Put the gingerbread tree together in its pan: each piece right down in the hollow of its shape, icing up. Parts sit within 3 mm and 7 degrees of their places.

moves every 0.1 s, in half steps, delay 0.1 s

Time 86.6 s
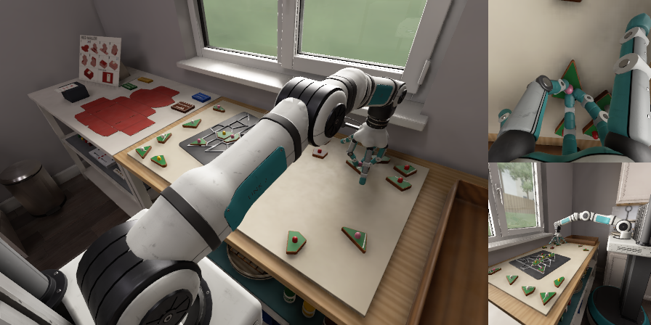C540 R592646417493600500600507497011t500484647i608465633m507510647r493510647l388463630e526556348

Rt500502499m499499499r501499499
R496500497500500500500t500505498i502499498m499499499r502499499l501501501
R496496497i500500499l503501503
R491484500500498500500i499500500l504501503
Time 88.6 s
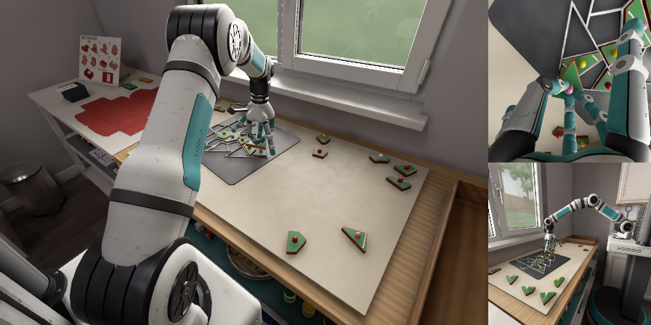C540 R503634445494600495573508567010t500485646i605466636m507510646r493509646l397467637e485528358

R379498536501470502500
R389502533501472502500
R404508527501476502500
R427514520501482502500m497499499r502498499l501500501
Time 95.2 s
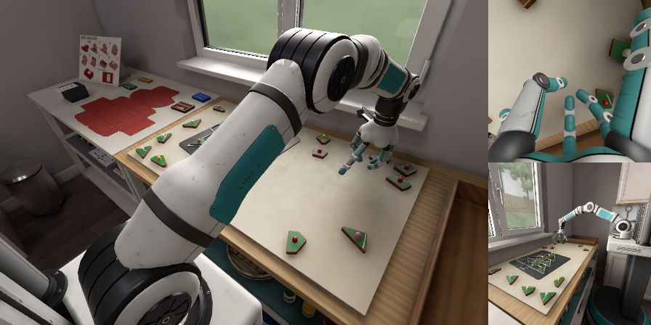C540 R593635404494600505573508432024t500480646i612464629m512516647r488516647l389464631e524537339

R584506463500536500500
R562510472501526497500
R544510480501518497500
R523506488500512500500
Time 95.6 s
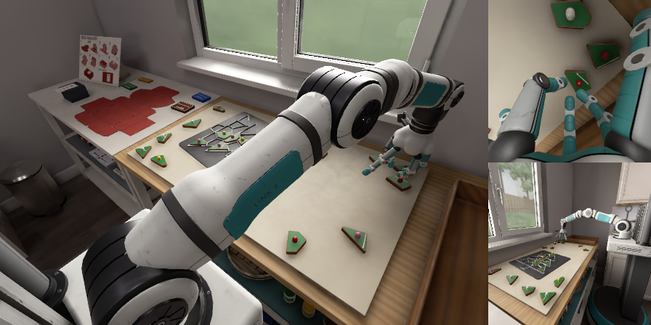C540 R612637396495600507552508415024t500480646i612464629m512516647r488516647l389464631e533549336

R510504493500506500500
hold
R499498498
hold
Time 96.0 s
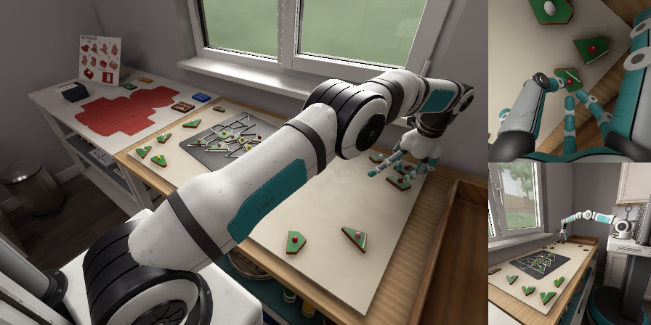C540 R616638395496600507547508412024t500480646i612464629m512516647r488516647l389464631e535553335

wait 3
R497498499
R496498500
hold
hold
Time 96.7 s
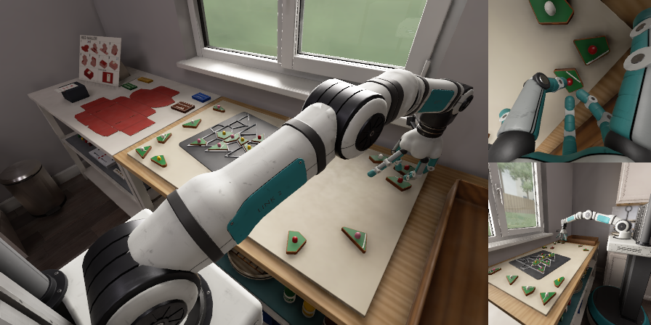C540 R616638395496600507547508412024t500480646i612464629m512516647r488516647l389464631e535553335

hold
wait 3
R498512496t500503500m498498500r502497500
R498526496t500503499i499500501m498497499r502497499l500500499
R499530498t500501500i501500500m499499500r501499500l499500498
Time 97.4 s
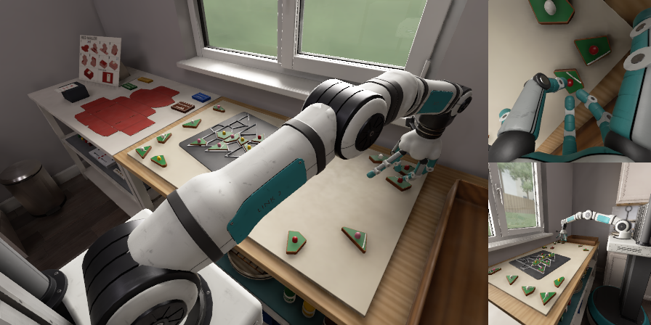C540 R615640395496600507547508412021t500481647i612464629m511515647r489515647l389464631e535553335

R499526498t500501499m499499499r501499499
R497518499t500503499i497501503m499498499r501498499l499500499
R497512499t500502500i499500500m498498500r501498500l496499496
Rt500503501m498497501r502497501
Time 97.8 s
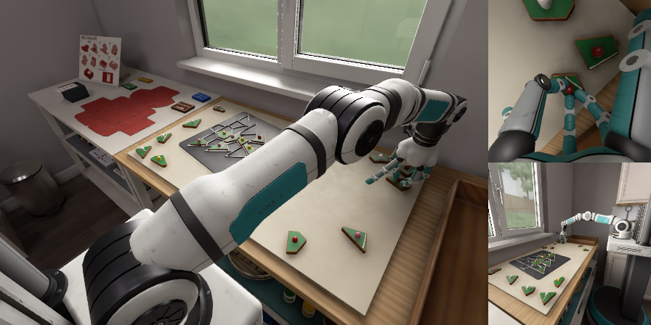C540 R615646395496600507547508412015t500484645i611464631m509513646r491513646l392465634e536556336

R499502498t500503501i502499498
Rt500502500m498497500r503497500
Rt500499500m497496500r503496500
Rm497496500r501500500
Rt500504498i499500501m499499499r501499499
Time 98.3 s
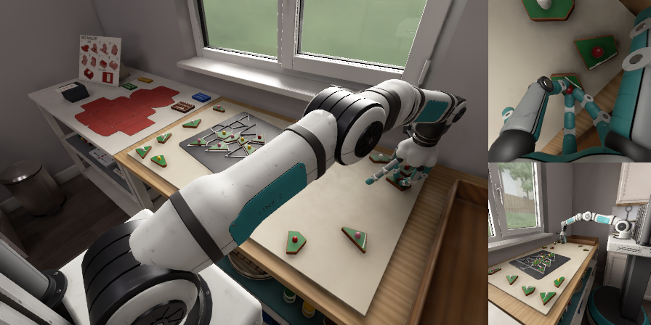C540 R616646395496600507547508412010t500484647i613463629m507509647r492510647l392465633e536557336

R497502499t500506497i495502504r502499498l498499498
R495496498i494502505l500500499
R493486499500496500500t500504498i494502505l501500500
R487474505500490500500i496501503m499498499
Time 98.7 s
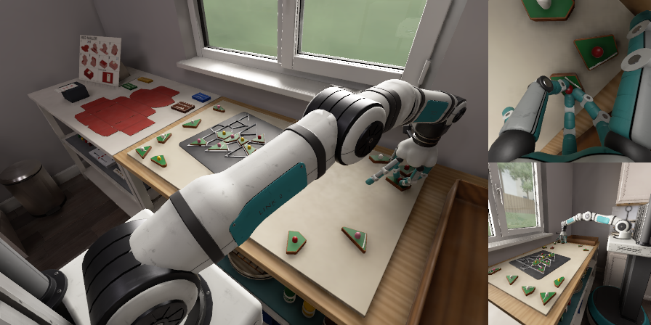C540 R615645395496600507547508412010t500486646i608465633m507510647r493511647l394465635e536555336

R469466514500474500500t500503499i496501503m498497498r501497498l499499499
R449464524500456500500i496501503
R431468531500440500500
R418474538500428500500
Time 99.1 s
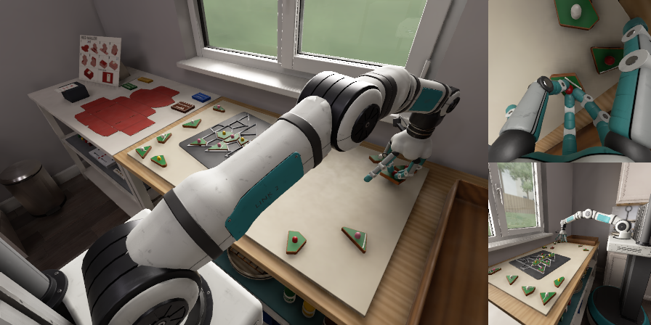C540 R607639399495600506568508427010t500486647i604466636m507510646r492510646l396466637e530546338

R413478541500424500500i498501502m499498499
R414482542500422500500
R414486542501422502500
R414492542501422502500
